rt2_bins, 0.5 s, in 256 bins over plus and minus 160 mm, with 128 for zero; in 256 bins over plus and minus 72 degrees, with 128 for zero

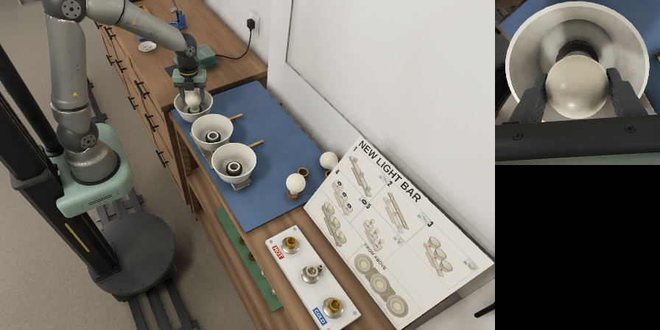R 439 67 107, 0 0 -100, 88 -47 0, 59. Base. Camera 147 -887 953, 30 55 -78, 88 -47 1

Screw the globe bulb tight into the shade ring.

0 128 128 128 128 128 128 77 128 128 128
